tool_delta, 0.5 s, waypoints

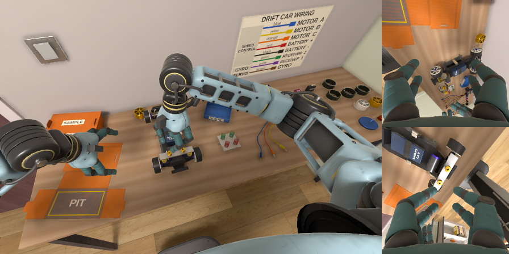R -54 447 285, -11 99 -12, 73 0 -69, 29, tips 19 -23 130, 19 22 130, -19 22 130, -19 -22 130. L -241 454 252, 15 89 43, -4 -43 90, 96, tips 19 55 131, 19 -56 132, -19 -56 132, -19 56 132. Base. Head -17 53. Camera 656, 0 80 60, 100 0 0

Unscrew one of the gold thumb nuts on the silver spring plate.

R500482521516499590479t500507499i500491498m500491498r500509498 L500500500500500500459t500478500i500521500m500521500r500479500
